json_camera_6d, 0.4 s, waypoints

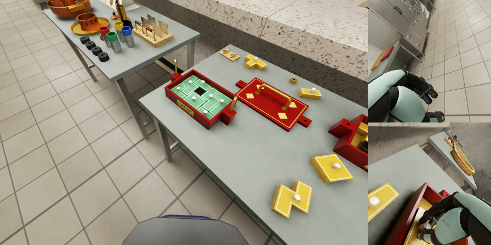R 687 49 441, 1 56 83, 55 69 -47, 6, tips 12 30 105, 21 48 105, 5 50 105. L -574 -46 405, 1 55 83, 98 16 -11, 22, tips 12 -22 104, 20 -57 105, 5 -57 105. Base. Camera 472, -1 -56 -83
{"right": {"position": [0.687, 0.049, 0.441], "rotation": [0.838, -0.458, 0.296, 0.546, 0.692, -0.472], "gripper": 0.006, "thumb": [0.012, 0.030, 0.105], "index": [0.021, 0.048, 0.105], "middle": [0.005, 0.050, 0.105]}, "left": {"position": [-0.574, -0.046, 0.405], "rotation": [0.193, -0.818, 0.542, 0.981, 0.156, -0.115], "gripper": 0.022, "thumb": [0.012, -0.022, 0.104], "index": [0.020, -0.057, 0.105], "middle": [0.005, -0.057, 0.105]}, "base": [0.000, 0.000, 0.000]}

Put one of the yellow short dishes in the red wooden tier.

{"right": {"position": [0.687, 0.061, 0.459], "rotation": [0.838, -0.459, 0.295, 0.546, 0.693, -0.471], "gripper": 0.000, "thumb": [0.013, 0.037, 0.103], "index": [0.020, 0.043, 0.104], "middle": [0.005, 0.046, 0.104]}, "left": {"position": [-0.574, -0.046, 0.405], "rotation": [0.193, -0.818, 0.542, 0.981, 0.156, -0.115], "gripper": 0.022, "thumb": [0.012, -0.022, 0.104], "index": [0.020, -0.057, 0.105], "middle": [0.005, -0.057, 0.105]}, "base": [0.000, 0.000, 0.000]}
